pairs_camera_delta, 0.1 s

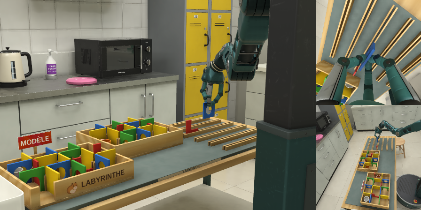R 222 -9 1743, -8 95 30, 66 27 -70, 2, tips 0 -14 153, 6 3 151, -6 3 152. Base. Camera 486, 0 -98 -20

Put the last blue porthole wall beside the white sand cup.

position x=-27 y=-26 z=-25 rotation rx=-0.8 ry=+0.0 rz=-0.2 grip=+3 thumb thumb_x=+0 thumb_y=+17 thumb_z=-9 index index_x=-18 index_y=-10 index_z=-13 middle middle_x=+19 middle_y=-10 middle_z=-14 | base forward=+0 left=+0 turn_left=+0.0
